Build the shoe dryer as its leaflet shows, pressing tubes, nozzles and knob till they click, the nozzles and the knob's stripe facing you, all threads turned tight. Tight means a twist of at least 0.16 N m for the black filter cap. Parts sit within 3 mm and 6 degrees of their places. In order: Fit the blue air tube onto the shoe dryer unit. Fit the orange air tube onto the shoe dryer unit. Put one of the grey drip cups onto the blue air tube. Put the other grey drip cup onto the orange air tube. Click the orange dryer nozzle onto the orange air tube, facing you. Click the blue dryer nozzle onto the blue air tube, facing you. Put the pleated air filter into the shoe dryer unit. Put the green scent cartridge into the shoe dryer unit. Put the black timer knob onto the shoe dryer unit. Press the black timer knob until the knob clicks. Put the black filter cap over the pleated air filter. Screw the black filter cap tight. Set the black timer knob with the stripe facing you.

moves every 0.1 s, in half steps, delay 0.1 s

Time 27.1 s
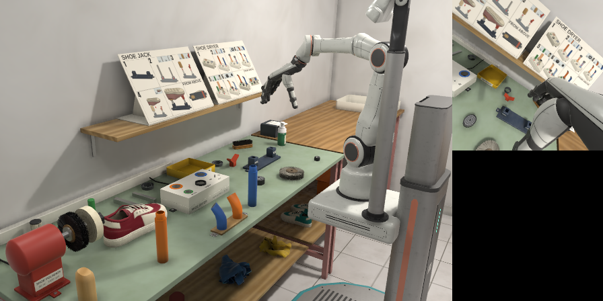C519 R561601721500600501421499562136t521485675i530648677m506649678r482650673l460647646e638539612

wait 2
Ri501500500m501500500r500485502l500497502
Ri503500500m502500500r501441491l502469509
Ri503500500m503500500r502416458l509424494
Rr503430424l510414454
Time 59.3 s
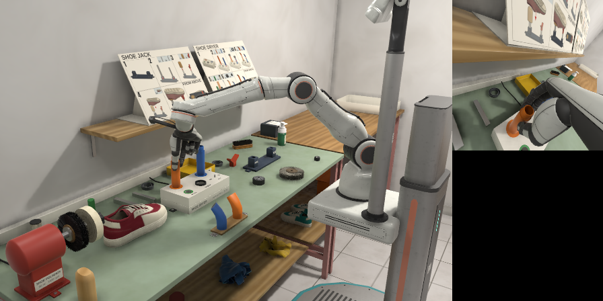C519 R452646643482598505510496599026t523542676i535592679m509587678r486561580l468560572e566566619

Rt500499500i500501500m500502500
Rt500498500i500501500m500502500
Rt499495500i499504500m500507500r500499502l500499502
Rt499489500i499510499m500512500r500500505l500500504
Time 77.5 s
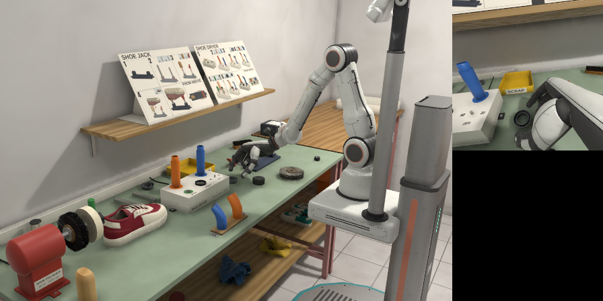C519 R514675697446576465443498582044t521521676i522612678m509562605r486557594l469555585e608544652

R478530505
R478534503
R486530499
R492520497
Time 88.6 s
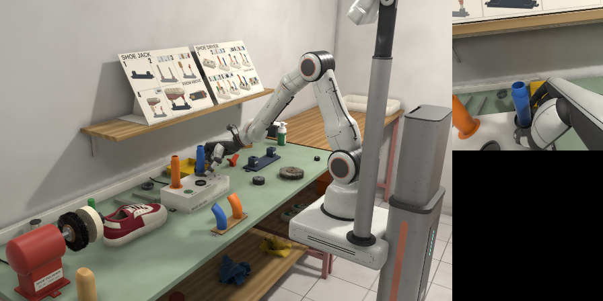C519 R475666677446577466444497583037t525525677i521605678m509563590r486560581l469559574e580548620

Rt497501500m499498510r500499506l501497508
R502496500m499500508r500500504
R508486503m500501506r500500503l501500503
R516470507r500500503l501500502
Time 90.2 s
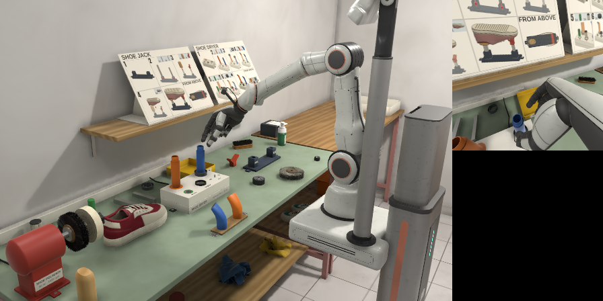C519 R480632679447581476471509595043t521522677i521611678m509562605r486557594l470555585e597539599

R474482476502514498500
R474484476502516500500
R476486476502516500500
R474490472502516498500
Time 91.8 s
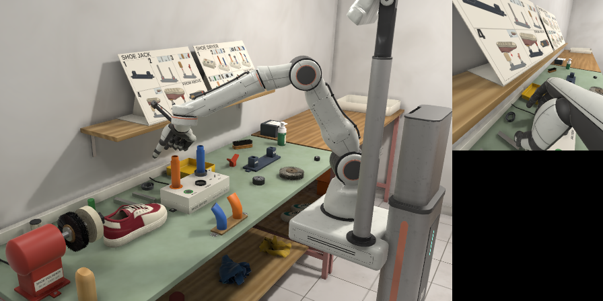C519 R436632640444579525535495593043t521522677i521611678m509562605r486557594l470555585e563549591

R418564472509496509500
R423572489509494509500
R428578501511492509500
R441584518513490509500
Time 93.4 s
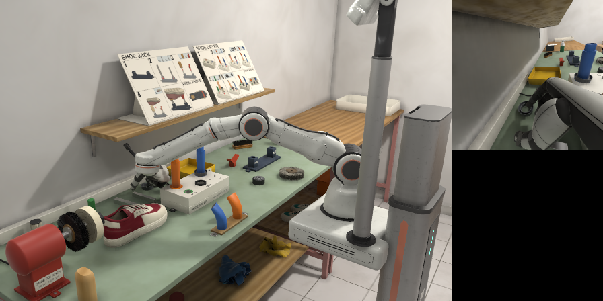C519 R411675664447575540557497582043t521522677i521611678m509562605r486557594l470555585e525593598

hold
hold
R507500511498502498500
R512504525496502496500
R517512545493500491500
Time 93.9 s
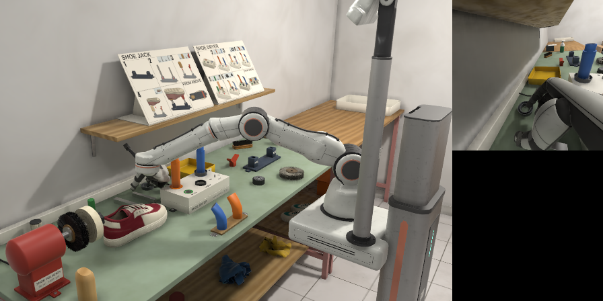C519 R412676664448575540558497581043t521522677i521611678m509562605r486557594l470555585e525593598

R520518557493500489500
R517522553493502491500
R509524539494500494500
R503520520
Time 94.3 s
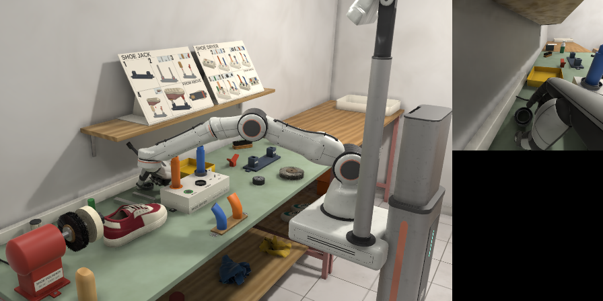C519 R415680675453581536558498581043t521522677i521611678m509562605r486557594l470555585e525596604

R501518512
R502510504
R504508502500502498500
Rt498507500i500494500
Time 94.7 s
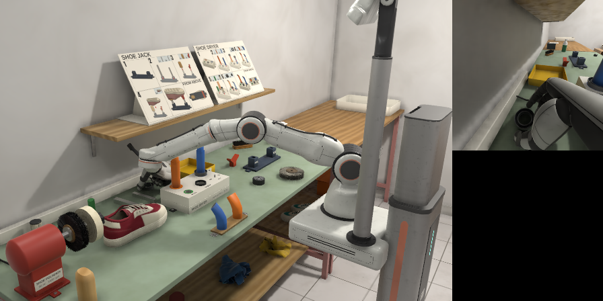C519 R415683678453581535558498582043t523522677i521611678m509562605r486557594l470555585e524599606

Rt498513500i500489500
Ri500488500
Rt498512500i500487500
Rt497503500i500495500
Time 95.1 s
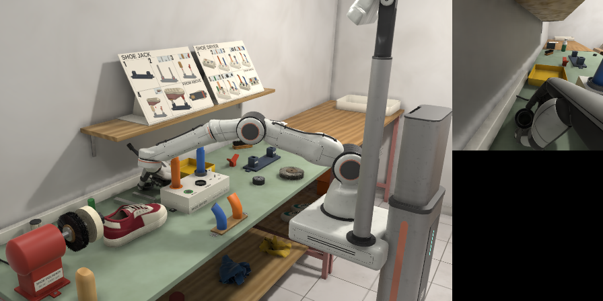C519 R415683678454582534558499581031t524529677i521602678m509562605r486557594l470555585e524599606

Rt498508498i501493498m499500499r500500499l500500499
R504508500t498517496i502486496m500500496r500500496l501500496
Rt499524495i503481495m500500495l501501496
Rm500500495r500500496l501501496
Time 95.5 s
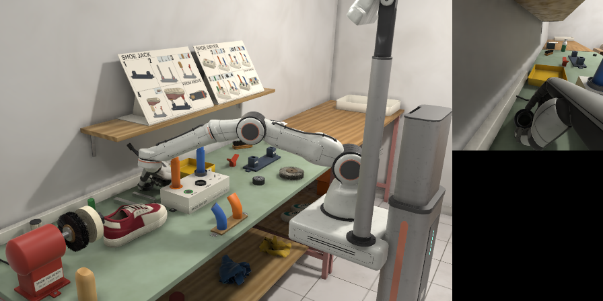C519 R415683678454582535558499581030t524529677i522598678m509562604r486557592l470555583e524599606

Ri503480495m500500495r500500496l501501496
Ri502480495m500500496r500500496
Rm500500496r500501496l501501497
Rt499523495m500500496r500501496l500501497
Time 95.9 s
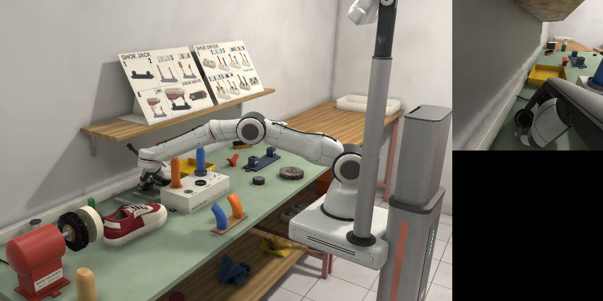C519 R415683678454582535558499581029t524530677i522598678m509562597r486557587l470557578e524599606

R504498500
R504482500502500498500m500500496r499501496l500501497
R500468494508498497500
R495458484515496491500t501524495m500501497r499501497l500501498
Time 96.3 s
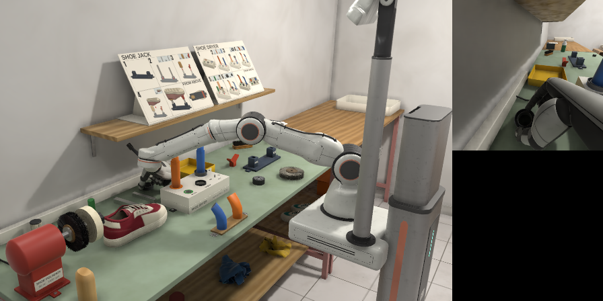C519 R415682678454582535558498581029t523530677i521598678m509562592r486558583l470558575e524599606

R492462475521496485500
R488466471529494484500m500502498r500502499l500501499
R488472463533492484500
R489472459533492484500
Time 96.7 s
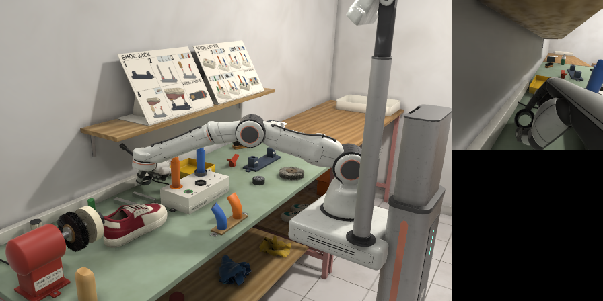C519 R413674674461580545554480582029t523530677i521598678m509563589r486559580l469559573e522601601

R491470453533492482500
R492468445533492482500
R498462436531494486500
R507452424525496490500
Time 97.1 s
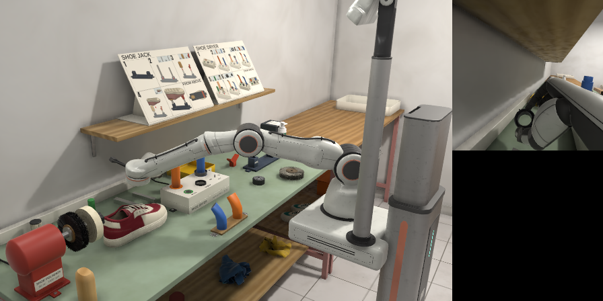C519 R411668664468572561544454577030t523530677i521598678m509564589r486560580l469559572e520607594

R518442417
R528436416498504500500
R537434422486508507500
R547434427475512512500
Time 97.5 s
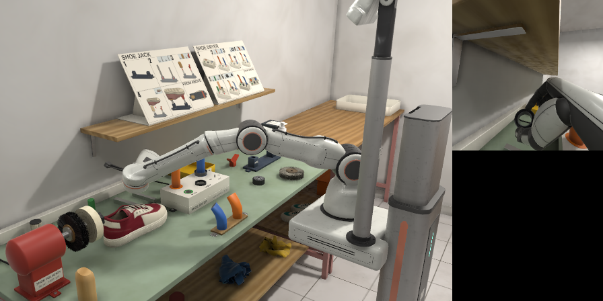C519 R414656648470567567541445573030t523530677i521598678m509564589r486560580l469559572e522600585

R554434435469514514500
R556438446467512516500
R561440456467514516500
R567440464469514518500
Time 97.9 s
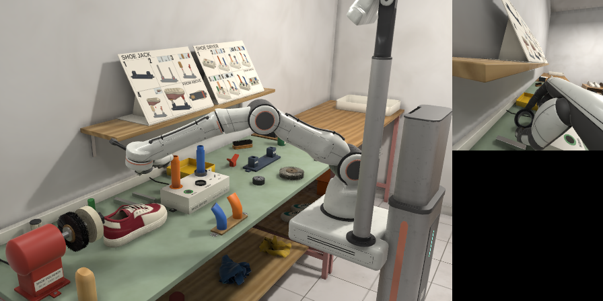C519 R424643633467576555552466578030t523530677i521598678m509564589r486560580l469559572e532580581

R576440479473514518500
R588440496477514517500
R595446516485514513500t502523495r499501499
R596458536493512508500
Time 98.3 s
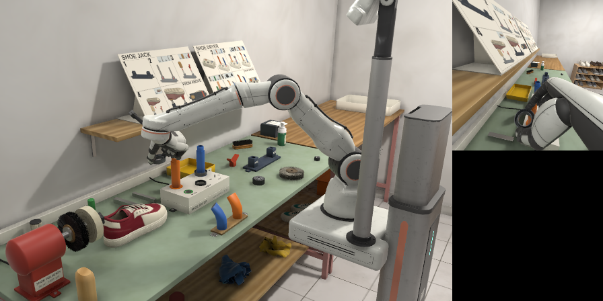C519 R440631627460581543562489577030t523530677i521598678m509564589r486560580l469559572e548560582

R589478550498512504500
R578500557498512500500
R561516548496510498500
R538522531494508500500
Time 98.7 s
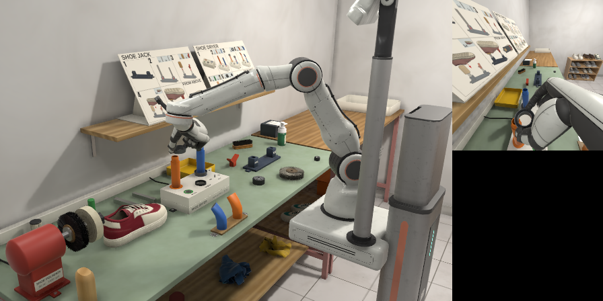C519 R458626636459580544568495573030t523530677i521598678m509564589r485561579l469560572e563549587

R519516515494506500500
hold
hold
hold
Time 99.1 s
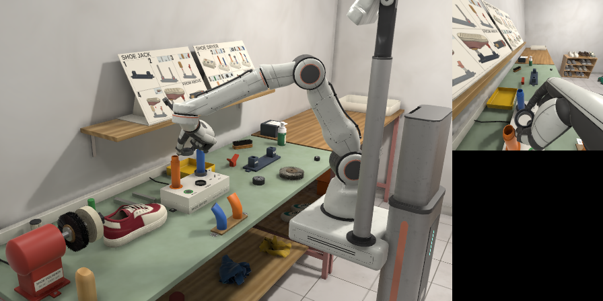C519 R463630641461582542571498570030t523530677i521598678m509564589r485561579l469560572e565548589

hold
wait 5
R504500500
hold
R504498502
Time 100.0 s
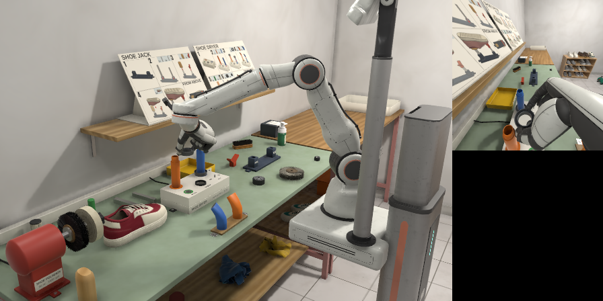C519 R463630641462582542571497570030t523530677i521598678m509564589r485561579l469560572e565548589

hold
hold
R490498501t503523495
R476498502500500502500
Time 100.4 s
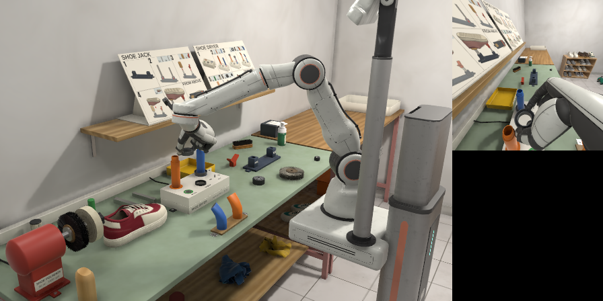C519 R463630641461582542571498570030t523530677i521598678m509564589r485561579l469560572e565548589

R464502506
R459504507502500502500
R462508505
R470514504
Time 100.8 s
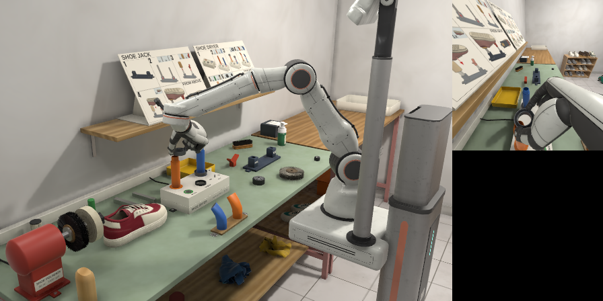C519 R455631642461582543572498570030t525530677i521598678m509564589r485561579l469560572e559552589

R486524501500498504500
R498532500
R504526500
R504514502500500500500
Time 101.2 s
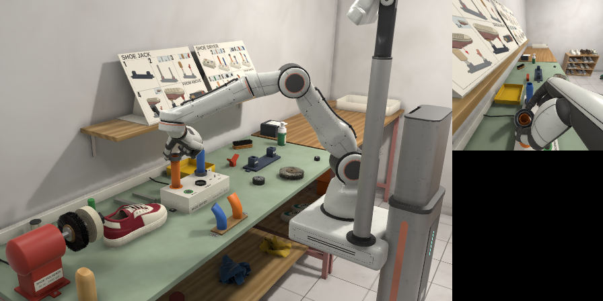C519 R451637642460581543571499570030t525530677i521598678m509564589r485561579l469560572e554555589

R504508504
R504510504t500523495
R504510502
R504508500
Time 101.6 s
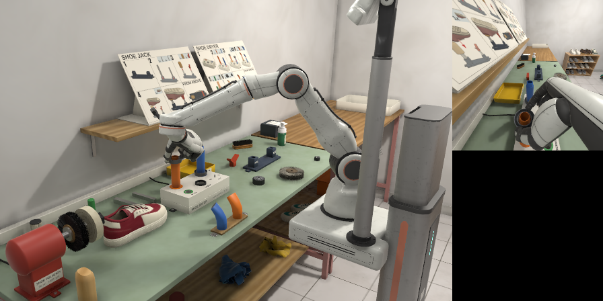C519 R451640643460581543571498570030t525530677i521598678m509564589r485561579l469560572e553556589

R504504500
hold
R502498500
hold
R502500500
R504512500
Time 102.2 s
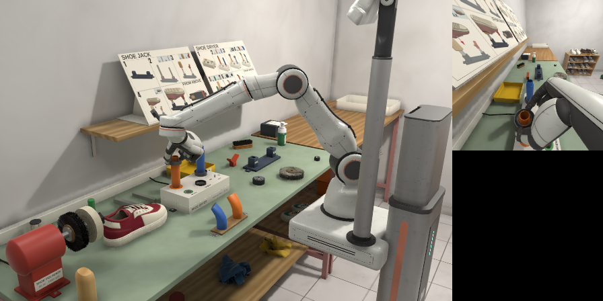C519 R451641643460581543571498570030t524530677i521598678m509564589r485561579l469560572e553556589

R504526500
R504548500
R502564500
R504572500
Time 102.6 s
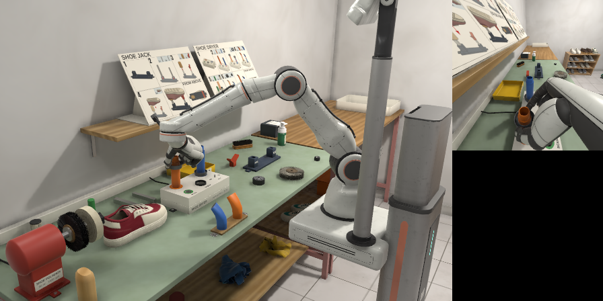C519 R451647643460581543571498570030t524530677i521598678m509564589r485561579l469560572e551557589

R504568500
R504554500
R504540500
R504526500
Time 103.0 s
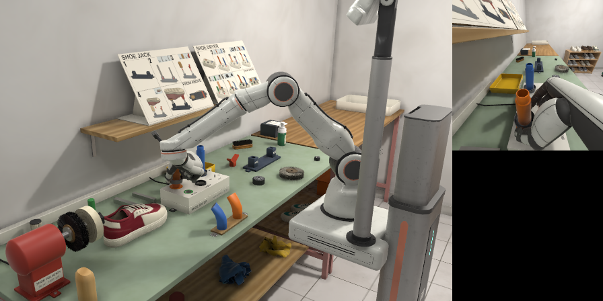C519 R451662643460581543572498570030t524530677i521598678m509564589r485561579l469560572e546562589

R502516500
R502506500
R504502500500500500500
hold
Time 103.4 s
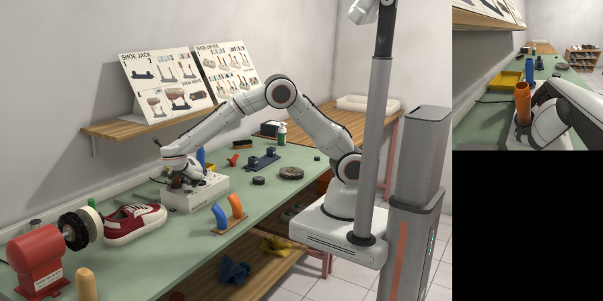C519 R451666643460581543571499570030t525530677i521598678m509564589r485561579l469560572e544563589

hold
R502500500
R502498500t499517497i502485497
Rt500506499i501495499
Rt500499500i500501500
Rt500499500i500501500
Rt500498500i500501500
Rt500498500i500502500
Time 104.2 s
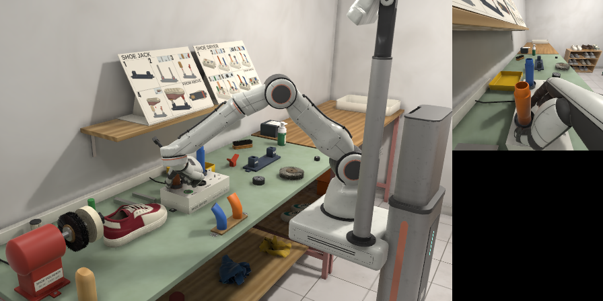C519 R451666643460581543571498570033t525528677i521601678m509564589r485561579l469560572e544564589

Rt499495500i500506500m500499503r500499502l500499502
Rt497495500i500507500m500499508l500500504
Rt496496500i500507500m500499508r500497508l500498505
Rt495497500i500502500m500500509r500498506l501497508
R504496500i500499500m500500508
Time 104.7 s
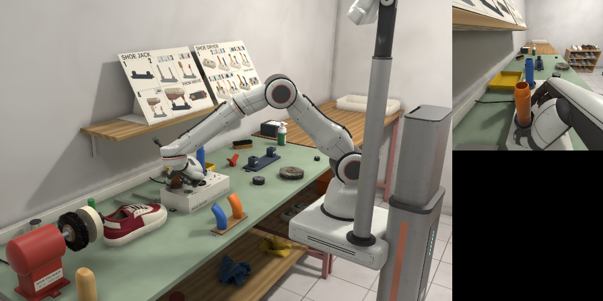C519 R451666643460581543572499570039t524525677i521608678m509563595r485559583l468559576e544563589

R506490496t495498500m500499507r500500503l501500504
R513480491r500500503l501500502
R528466478496500496500t499501500m500499502r500500503l501500502
R542460465491502491500t501503500r500500503
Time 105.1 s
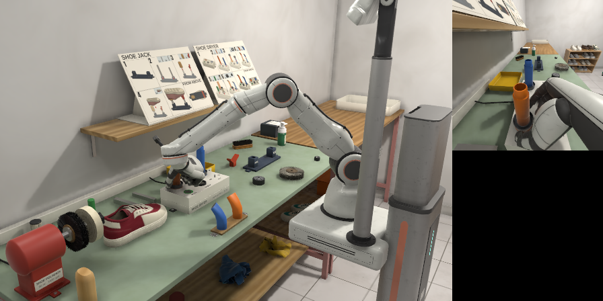C519 R452664642460581543572498570040t519523677i521607678m509562604r486558589l469557582e546562589

R559466456485504487500t502503500r500500503l501499502
R567476452483504483500r500500503
R565486454481504483500
R557492462481504483500r500500501
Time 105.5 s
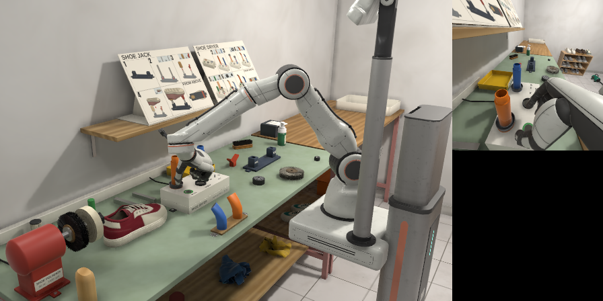C519 R464658632468588535573499569038t521525677i521607678m509561605r486557593l470555585e554555587

R540496475485504487500
R525498486491502491500
R510498495494500496500
R504498498
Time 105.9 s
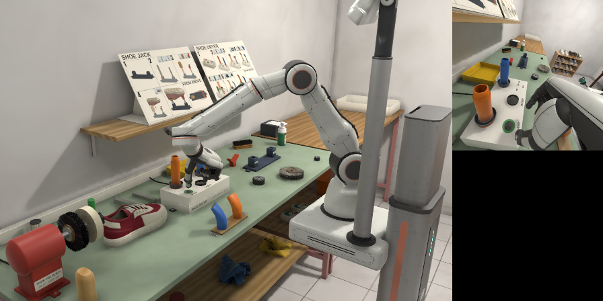C519 R474657626477594526574499568037t521526677i521607678m509561605r486557594l470555585e559552587

hold
hold
hold
Rt500496501i501506501m499500506
Rt500483502i504519503m498503530
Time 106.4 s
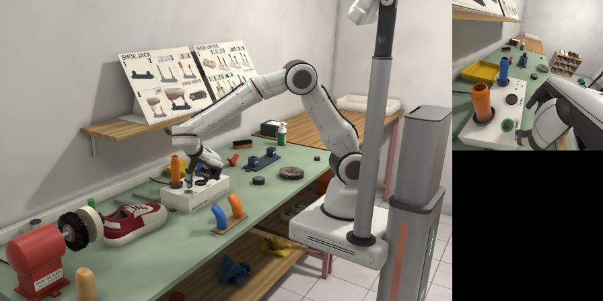C519 R474657625477594525574500568038t521525677i521607678m509561605r486557594l470555585e559552587

Rt500469501i508532501m498533559
Rt500466498i507532498m498578563
Rt500476496i507520496m501574539
Ri505509497m502552511
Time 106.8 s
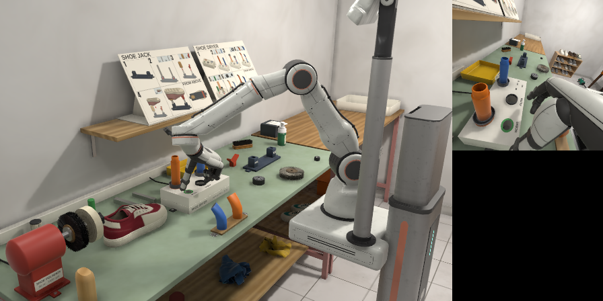C519 R474657625477594525574500568116t521491677i529644679m507614675r486557594l470555585e559552587

Rm502521500
hold
Ri501506498
hold
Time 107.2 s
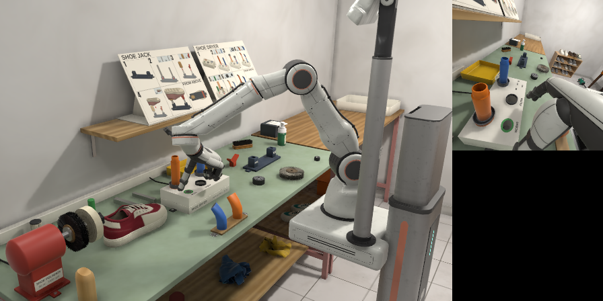C519 R474657625477594525574500568136t521484675i533642679m509648678r486557594l470555585e559552587

R504498500500500498500t500507501i501502499m500498499
R512498495496502496500t500513502i500495500m500492500
R521496489492504493500t500515501i500492499m500488500
R529494486489504489500t500512500m500487500
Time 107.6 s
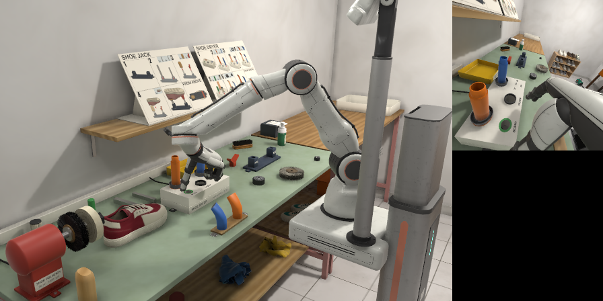C519 R475657624480595524574499567124t521494677i533636681m509643678r486557594l470555585e559552587

R533492484485504487500t500510500m500488500
R535490484483504485500t500511500i501495499m500488500
R535488484483504485500t500512500i501489500m500488500
R533488484483504485500t500510500i500488500m500488500
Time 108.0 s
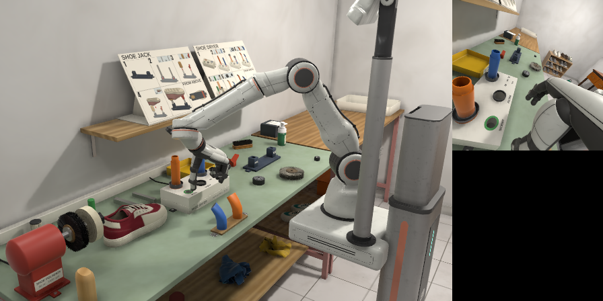C519 R483656620490599513576499565099t521509677i534631678m508627678r486557594l470555585e561551588

R533488484483504485500t500509500i500488500m500488500
R537488482483504485500t500509500i500488500m501488500
R539486481483504483500t500509500i500488500m501490500
R541486481483504483500t500502500i500495500m500495500
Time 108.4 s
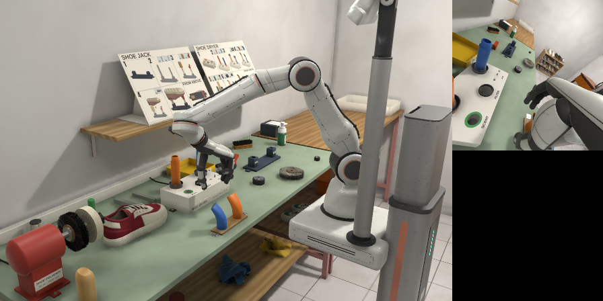C519 R491653616501600501578498563071t521521677i534615678m509612678r486557594l470555585e562550589

R541488479483504485500t500502500i500495500m500497500
R542492477483504485500t500499500i500499500m500499500
R541498479483504485500t500505499i500497499m500497499r500500499l500500498
R539506481481504485500t500502500i500498500m500499500r500499500l500500499
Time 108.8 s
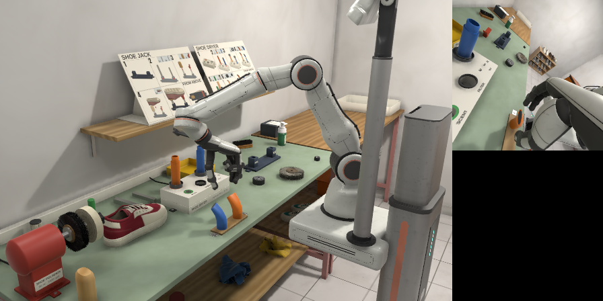C519 R500651610513598488579497561064t521523677i534609678m509607678r486557593l470555585e564549590

R537512482481502485500t500505500i500497500m500498500
R529516486485502487500t501511499i499494500m500495499r500501497l501501497
R519514491491502491500t500499500i500499500m500501500r500500501l501500501
R510508497t500496500i500501500r500500501
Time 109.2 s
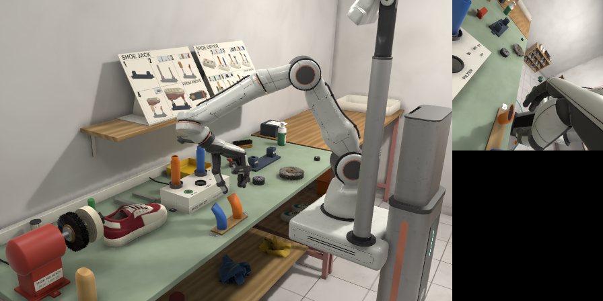C519 R507654606522595476580497560051t522532676i533604678m509603677r486557592l470556582e563549592

hold
hold
Ri500501500
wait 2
R508510497498498500500
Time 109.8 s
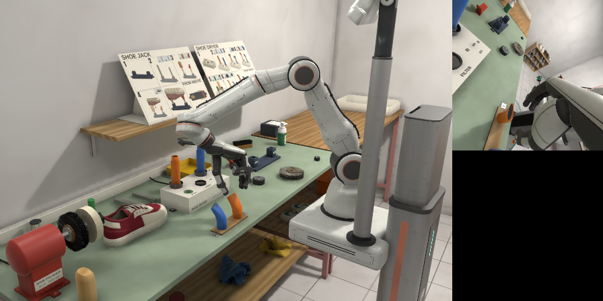C519 R508655605523594475580497560060t521526676i534607678m509607678r486557594l470555585e562549592

R519522491498496500500
R533534486498496500500
R547542481498496502500
R553546481498494504500
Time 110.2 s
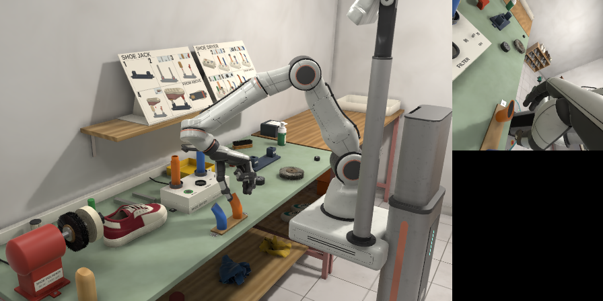C519 R513661603524594474579497562060t521526676i534607678m509607678r486557594l470555585e563549591

R551546483498494502500
R535540490498494502500
R512534501500494502500
R481528517500494500500
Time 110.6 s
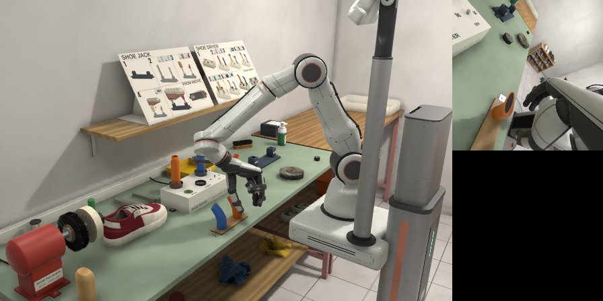C519 R521671600523594474576500565060t521526676i534607678m509607678r486557594l470555585e567547590

R458524527502494498500
R454520529
R464520524502496500500
R477518517
